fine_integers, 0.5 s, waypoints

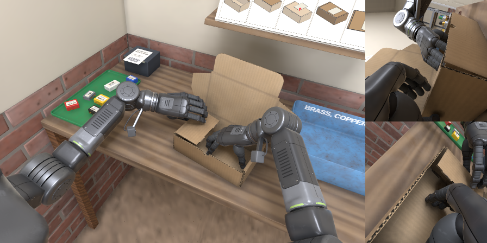R 643 -130 15, 7 2 -100, 13 99 2, 95, tips 15 -10 124, 21 99 126, 4 100 125, -13 102 121, -28 101 104. L 712 -5 71, 56 -54 -63, 21 83 -52, 40, tips 15 -19 124, 21 -75 126, 4 -74 125, -12 -75 122, -28 -77 109. Base. Camera 124 -168 614, 69 24 -68, 37 -93 4
64265,-12964,1491,1980,30651,308,9493,1466,-1003,12366,2076,9944,12622,410,10035,12468,-1255,10196,12139,-2767,10109,10408,71167,-540,7068,419,23829,-7695,4035,1510,-1937,12404,2132,-7513,12577,440,-7430,12487,-1213,-7492,12180,-2788,-7669,10902,0,0,0

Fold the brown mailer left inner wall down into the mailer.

64155,-13074,276,1959,30785,4,7896,1468,-416,12564,2075,9843,12622,410,10037,12568,-1251,10215,12135,-2772,10158,10410,71275,-1089,6053,2276,24053,-3016,4007,1521,-1949,12405,2135,-7454,12501,439,-7435,12484,-1216,-7479,12178,-2781,-7656,10902,-1,-7,0
